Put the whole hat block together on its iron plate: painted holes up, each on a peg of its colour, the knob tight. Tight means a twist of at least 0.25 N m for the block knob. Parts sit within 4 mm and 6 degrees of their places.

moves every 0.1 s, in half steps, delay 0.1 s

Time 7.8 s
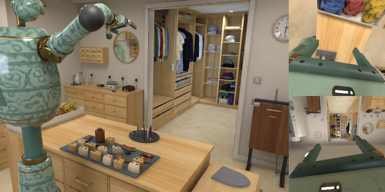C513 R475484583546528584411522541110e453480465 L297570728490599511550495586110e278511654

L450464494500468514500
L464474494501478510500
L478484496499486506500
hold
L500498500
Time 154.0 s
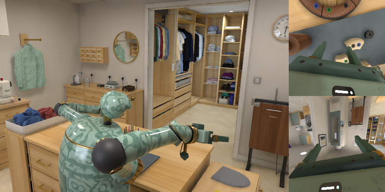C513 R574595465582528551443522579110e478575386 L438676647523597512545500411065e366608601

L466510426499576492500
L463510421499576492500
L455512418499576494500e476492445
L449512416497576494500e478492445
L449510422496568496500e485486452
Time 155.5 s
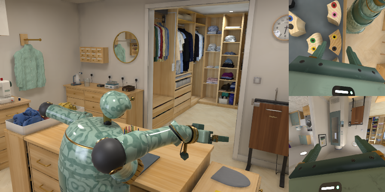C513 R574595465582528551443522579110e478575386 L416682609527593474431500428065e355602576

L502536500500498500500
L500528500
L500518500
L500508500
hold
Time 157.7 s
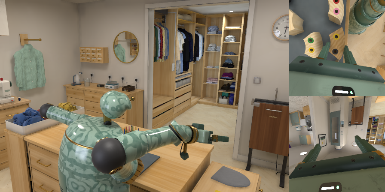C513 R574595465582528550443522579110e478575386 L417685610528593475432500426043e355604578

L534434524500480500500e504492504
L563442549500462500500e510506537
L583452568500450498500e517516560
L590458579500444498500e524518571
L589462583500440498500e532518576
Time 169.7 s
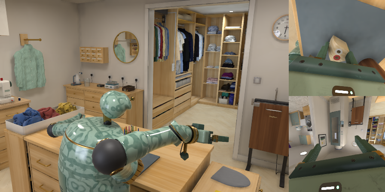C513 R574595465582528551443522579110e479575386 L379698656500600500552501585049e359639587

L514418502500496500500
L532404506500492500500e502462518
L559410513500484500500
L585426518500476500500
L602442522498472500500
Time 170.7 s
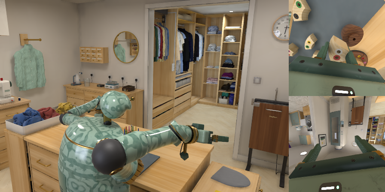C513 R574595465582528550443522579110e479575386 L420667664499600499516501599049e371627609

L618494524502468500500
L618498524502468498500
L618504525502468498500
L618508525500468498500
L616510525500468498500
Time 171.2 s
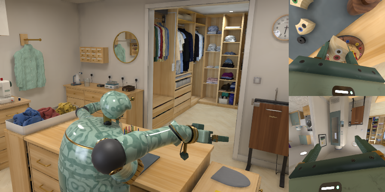C513 R574595465582528550443523579110e478575386 L452667671498600500484500599049e393621625

L612512525502468498500e597476531
L600514521502470498500e592480521
L586514520502476496500e581488513
L563518513502482498500
L541516511502488498500
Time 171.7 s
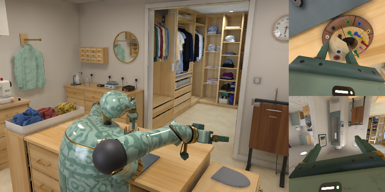C513 R574595465582528551443522579110e479575386 L480671676499600499459500591049e420616633

L519508506
hold
L498500500
hold
hold
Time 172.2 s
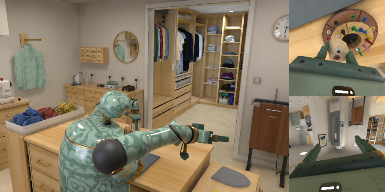C513 R574595465582528551443522579110e479575386 L484672677500600500455500589049e425616633

L500502500
L498506500498500500500
L498508500
L500510500
L500510500
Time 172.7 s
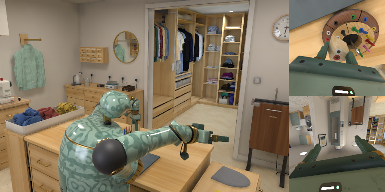C513 R574595465582528551443522579110e479575386 L484674677500600499455501589049e426617633

L500510500
L500508500
L500508500
L498510500
L498510498
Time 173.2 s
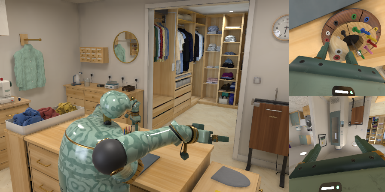C513 R574595465582528551443522579110e479575386 L484677677500600499455501589049e426618633

hold
L500500500
hold
hold
L500510500
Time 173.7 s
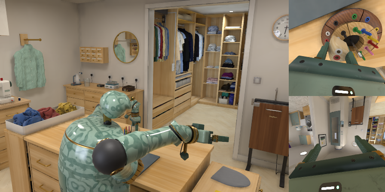C513 R574595465582528551443522579110e479575386 L484678677500600499455501589049e426618633

L500524500
L500532498
L498534498
L500524498
L500516498500500500515
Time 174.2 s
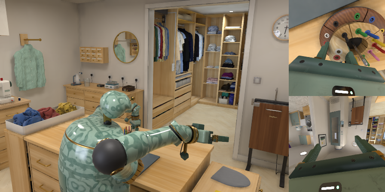C513 R574595465582528551443522579110e479575386 L484686677500600499455501589049e426621634

hold
hold
L500498500
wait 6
L500478500
L500456500
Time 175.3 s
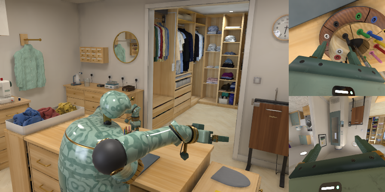C513 R574595465582528551443522579110e479575386 L484687677500600499455501589064e427622634

L498436498
L494428495500506500500
L473440489500528502500
L448462482500554504504
L434482480500568504500
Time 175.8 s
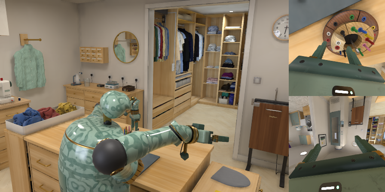C513 R574595465582528551443522579110e479575386 L482672676500600500464500593064e423616633

L432492480500572504500
L432496480499572506500
L434498482499574506500
L433500484499574506500
L435502487501572506500
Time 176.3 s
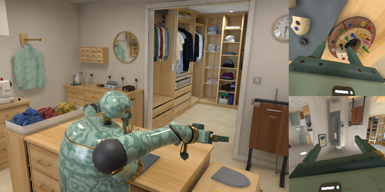C513 R574595465581528551443522579110e479575386 L464668671496600501530500596068e405618630

L439502489502572504500
L441502489502572504500
L443504489504572504500e447524470
L445504490504574502500e449526468
L449504488504572502500e453526469
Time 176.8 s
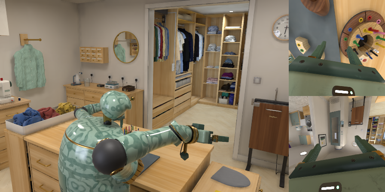C513 R574595465582528550443522579110e479575386 L447669668495600507584500554068e389623623

L451504488504572502500
L453504487504572500500
L455504485504572500500
L458506481504574500500e456512459
L460506479504572500500e460514459
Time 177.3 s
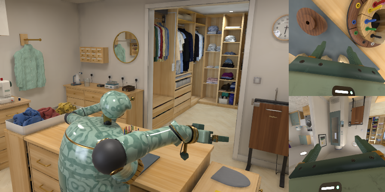C513 R574595465582528551443522579110e479575386 L433670665502599512599500488068e376628613

L461506475504572498500e461510457
L461506473502572498500e461506455
L461506469502572498500e467502454
L462508465502572498500e465500452
L460508463502574496500e467496450
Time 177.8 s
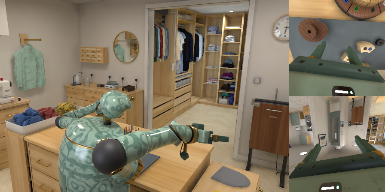C513 R574595465582528551443522579110e479575386 L422672658512599511569500427068e365630601

L458508459502574496500e469492450
L455510455500572496500e472492448
L451510452500572496500e474486449
L447510452500574496500e476478449
L445512449498574498500e479472453
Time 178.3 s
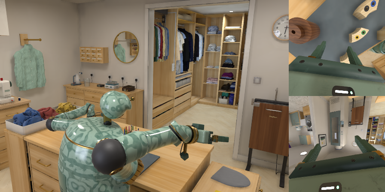C513 R574595465582528551443522579110e479575386 L410675646520598502506501400068e357628587

L442514447498572498500e483472454
L440514447498570498500e487470458
L441516453498564498500e490468465
L446518460498556498500e493470471
L457518471498542500500e496480481
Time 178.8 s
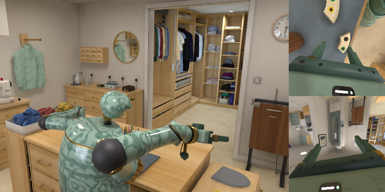C513 R574595465582528550443522579110e479575386 L394678633519597488443501418068e352621574

L470518480498528500500
L485512490498514500500
hold
hold
L500498500
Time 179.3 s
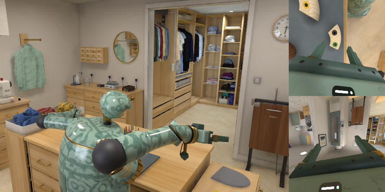C513 R574595465582528551443522579110e479575386 L388682628517597482426500433068e351618571

hold
hold
hold
L502500500
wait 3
L502522498
L506548499500502500500
L504560500e501536506
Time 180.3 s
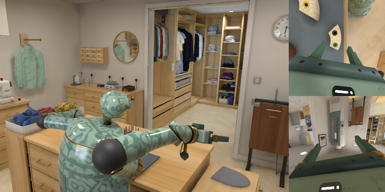C513 R574595465582528551443522579110e479575386 L388684628516597482426500433068e351619571

L502562500e502536504
L500548500e502520504
L500530500e501504506
L500514500e500498502
hold
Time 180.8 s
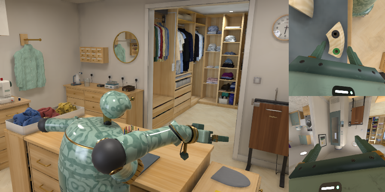C513 R574595465582528551443522579110e479575386 L389698628516597482425500433068e352625574

hold
L500500500500500500463
hold
hold
hold
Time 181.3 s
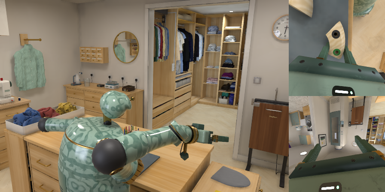C513 R574595465582528551443522579110e479575386 L389698628516597482425500433042e352625574

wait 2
L502472502
L509446507
L535432524e507476527
L563428543500500500500e516484554
L582438560e526490575
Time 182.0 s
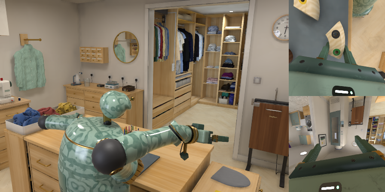C513 R574595465582528551443522579110e479575386 L392689630516597482426500433042e353620576

L593452567e536496589
L599462570e547500596
L601470570e557502597
L603474572e568502594
L601478572e573506587
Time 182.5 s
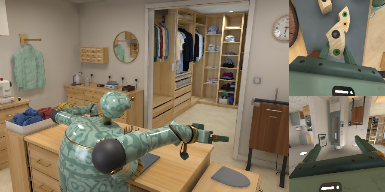C513 R574595465582528551443522579110e479575386 L417676648516597481425499433042e364619601

L603482572e585506584
L602484574
L602490574
L598492574504500500500
L589496566
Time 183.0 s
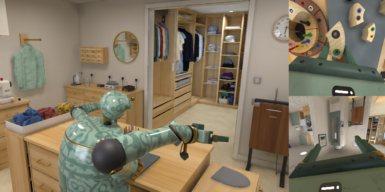C513 R574595465582528551443522579110e478575386 L446672668516597481425499433042e389620623

L578500555
L558504543
L537506530
L518504516
hold
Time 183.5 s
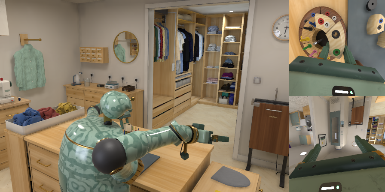C513 R574595466582528550443522579110e478575386 L465673681516597482425500433042e413622632

hold
hold
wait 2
L498500500
L498502502
L498506502
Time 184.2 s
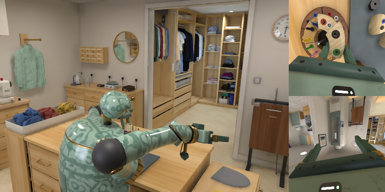C513 R574595465582528551443522579110e478575386 L465673681516597483425500433042e414622632

L500506500
L500506500500500498500
L500506500
L498504500
L498504498
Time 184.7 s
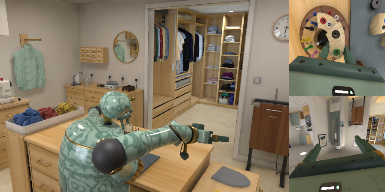C513 R574595465582528551443522579110e478575386 L465675682517597483425501433042e414623632

L500504500
L502502500
L502502500
L502502500
L500504500
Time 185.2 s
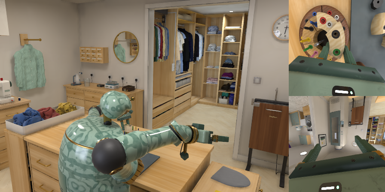C513 R574595465582528551443522579110e478575386 L465676682517597483425501433042e414623632

L500506500
L498506500
L500506500
L500506500
hold
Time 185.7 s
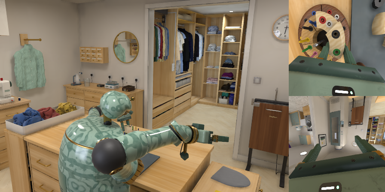C513 R574595465582528551443522579110e478575386 L465678682517597483425501433042e414624632

hold
hold
L498510500
L498524500
L498532498
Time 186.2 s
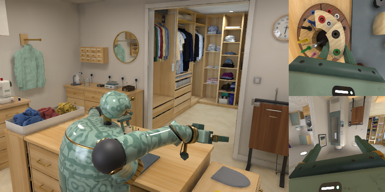C513 R574595465582528551443522579110e478575386 L465680682517597483425501433042e414624632

L500534498
L500526498
L500518498500500500514
hold
hold
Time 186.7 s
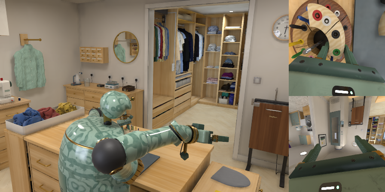C513 R574595465582528551443522579110e478575386 L465688681517597482425501433056e414626632

hold
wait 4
L500494500
L500470500
L500440498
L498410498e496468502
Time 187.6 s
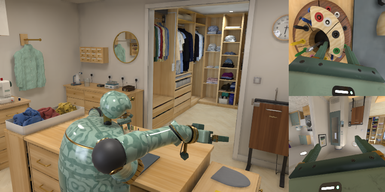C513 R574595466582528550443522579110e478575386 L465683682517597483425501433056e414626632

L495398493500500502512
L472426463502498504500
L448470426505494507500
L430502406507492509500
L425522399507492509500
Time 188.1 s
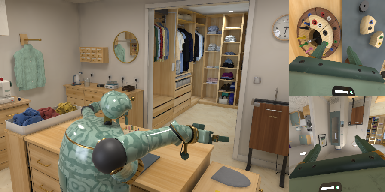C513 R574595466581528551443522579110e478575386 L458666671514598487427501431068e402620629

L425532397507494509500
L427536397507494511500e405506433
L425540395505492511500
L429540399505492509500
L434538408505494509500
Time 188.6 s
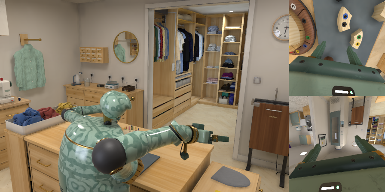C513 R574595465582528550443522579110e478575386 L437675644505600496432501426068e374621612

L443532421503494508500e449502434
L457524439501496506500e464504448
L471518458502498504500e474500461
L484510478
hold
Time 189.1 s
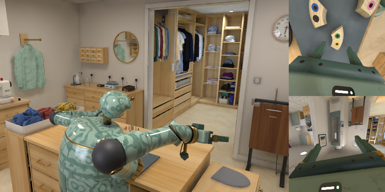C513 R574595465582528550443522579110e479575386 L425682627500600500435500424068e361621595

hold
hold
L498516500500498500500
L498534502500496500500
L498546502500496500500
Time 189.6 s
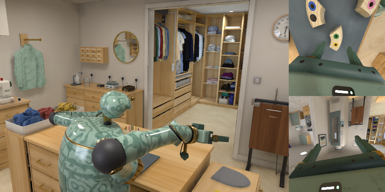C513 R574595465582528551443522579110e478575386 L425685627500600500436500423068e360621595

L500552500e505516507
L500548500e505516507
L500540500e504514504
L500528498
L500518500
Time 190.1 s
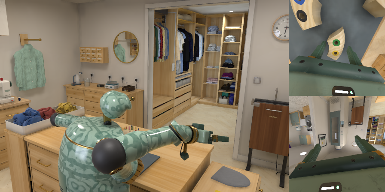C513 R574595465581528551443522579110e478575386 L425697627500600500437500422068e361625596

hold
hold
hold
L500500500500500500463
hold
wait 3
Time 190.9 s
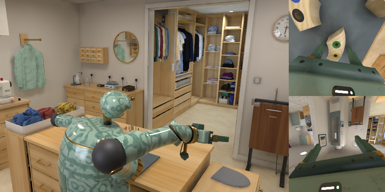C513 R574595465582528551443522579110e478575386 L425699627500600500437500422068e362625597

hold
hold
hold
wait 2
L500472502500496500500
L501444508500486500500
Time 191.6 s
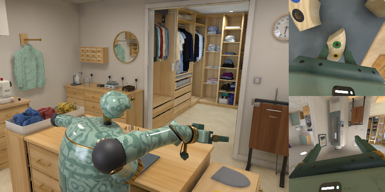C513 R574595465582528551443522579110e478575386 L425698627500600500437500422042e362625597

L504434521500464500500e504496504
L508434535498440500500e510508515
L511444546498428500500e517506526
L512454550500424502500e522506533
L512460550500424502500
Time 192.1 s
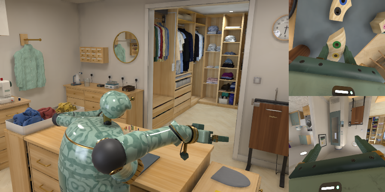C513 R574595465582528551443522579110e479575386 L427682636500600499480499402042e363625599

L511466548500424500500
L511470548502424500500
L511472548502424500500e525506529
L513474548500424500500e525508529
L513476548500424500500e531502532
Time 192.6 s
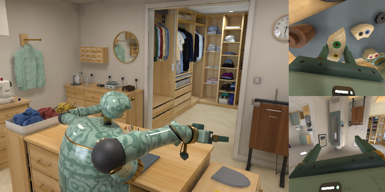C513 R574595465582528551443522579110e478575386 L430673649500600499550499414042e370625607

L511478548502424502500e529498529
L511480548502426502500e529498527
L513480548500426500500e531496530
L513480548500424500500e531496526
L511482546502424500500
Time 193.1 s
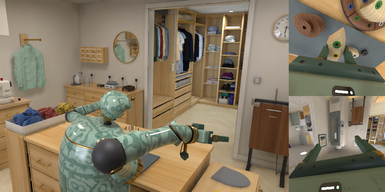C513 R574595465582528551443522579110e478575386 L434667662500600499595500469042e378625616

L511484546502424500500
L511484548502426500500
L511484548500426500500
L511486548500424500500
L511486548502424502500
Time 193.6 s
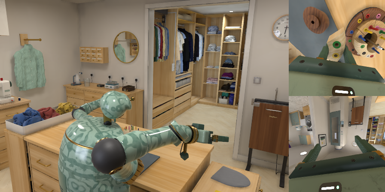C513 R574595465582528551443522579110e478575386 L437663675500600499592500539042e388622622

L511488548502424502500
L513490546502424500500
L511492548502426500500
L511494548500428500500
L511498542500432500500e548484518
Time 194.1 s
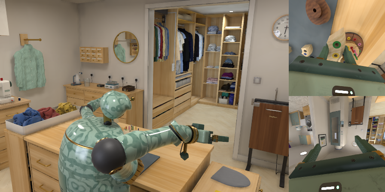C513 R574595465582528551443522579110e478575386 L440661689500600499543501590042e400619628

L508502535502442502500e541486515
L505506527502456500500e531492508
L504512519502470500500
L501510510
L500502502500496500500
